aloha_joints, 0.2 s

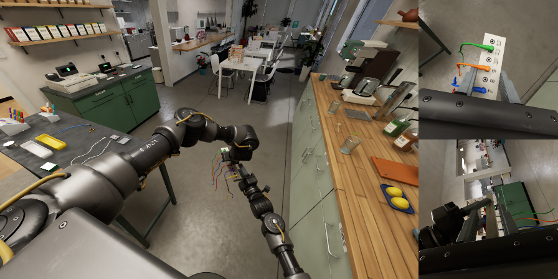R joints 17 -4 -31 71 -9 4 -85, 623 80 108, 77 64 0, 0 0 -100, 38. L joints 82 3 -109 65 -76 -35 12, 667 159 117, 47 36 -80, 60 -80 0, 39. Torso joints 822. Head 24 41. Camera 128 34 726, 69 31 -66, 41 -91 0
[1.432, 0.060, -1.907, 1.135, -1.329, -0.610, 0.215, 0.36, 0.293, -0.068, -0.542, 1.238, -0.160, 0.063, -1.490, 0.34, 0.822, 0.420, 0.721]

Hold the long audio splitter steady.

[1.433, 0.060, -1.905, 1.136, -1.332, -0.608, 0.216, 0.00, 0.285, -0.094, -0.558, 1.232, -0.138, 0.060, -1.509, 0.34, 0.822, 0.420, 0.721]
